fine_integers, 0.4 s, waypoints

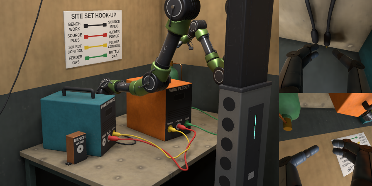R 564 -209 435, 62 52 -59, -49 84 22, 31, tips 0 -24 129, 12 24 130, -12 24 130. L 658 338 70, 50 0 -87, -20 97 -12, 35, tips 0 26 145, 12 -25 146, -12 -26 147. Base. Camera -1019 1446 712, 73 -65 -24, -66 -75 0
56392,-20869,43545,-4724,22063,5338,3069,0,-2414,12943,1152,2351,13006,-1151,2378,13024,65835,33773,7009,-3074,26035,-807,3457,0,2632,14509,1151,-2516,14648,-1152,-2554,14653,0,0,0

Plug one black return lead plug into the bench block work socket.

56370,-20862,43556,-4728,22053,5332,3070,0,-2408,12949,1151,2306,13000,-1152,2376,13011,66263,33772,1995,-2950,25858,-839,3428,0,2632,14513,1152,-2507,14654,-1151,-2482,14679,12,-6,-2
